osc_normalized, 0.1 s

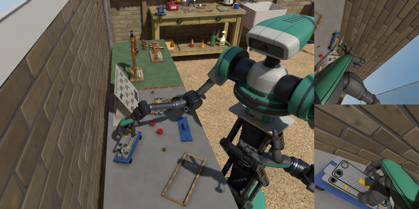R 577 -421 113, 2 -1 -100, 65 -76 2, 51, tips 15 13 124, 23 79 125, 6 79 125, -10 42 56, -22 42 51. L 394 210 448, 8 -64 77, -62 57 54, 96, tips 15 12 123, 21 -106 124, 4 -106 125, -13 -107 122, -28 -104 102. Base. Camera 1022 481 1028, -48 -66 -58, -80 60 -2

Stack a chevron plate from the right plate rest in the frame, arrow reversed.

[0.000, -0.001, -0.010, 0.000, 0.000, 0.000, 0.24, 0.000, 0.000, 0.000, 0.000, 0.000, 0.000, 0.000, 0.000, 0.000, 0.000, 0.000, 0.000, 0.000, 0.000, 0.000, 0.000, 0.000, 0.000, 0.000, 0.000, 0.000, -1.00, 0.000, 0.000, 0.000, 0.000, 0.000, 0.000, 0.000, 0.000, 0.000, 0.000, 0.000, 0.000, 0.000, 0.000, 0.000, 0.000, 0.000, 0.000]
